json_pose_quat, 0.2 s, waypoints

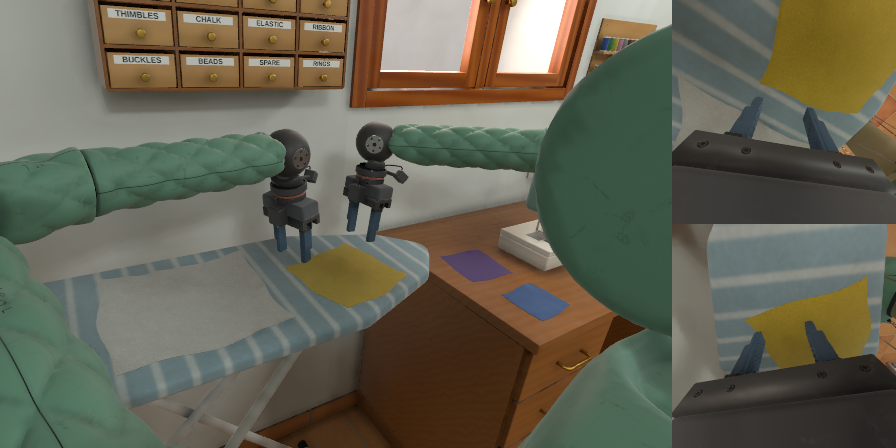R 776 -277 920, -4 11 -99, -99 -14 2, 57. L 745 -88 926, 2 -11 -99, -94 -33 2, 58. Camera 30 278 1353, 76 -50 -41, -52 -85 7
{"right": {"position": [0.776, -0.277, 0.920], "rotation": [0.029, -0.754, 0.655, 0.050], "gripper": 0.057}, "left": {"position": [0.745, -0.088, 0.926], "rotation": [0.040, 0.814, -0.579, 0.040], "gripper": 0.058}}

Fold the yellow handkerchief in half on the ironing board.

{"right": {"position": [0.798, -0.274, 0.908], "rotation": [0.031, -0.784, 0.618, 0.052], "gripper": 0.054}, "left": {"position": [0.761, -0.122, 0.913], "rotation": [0.042, 0.793, -0.607, 0.043]}}
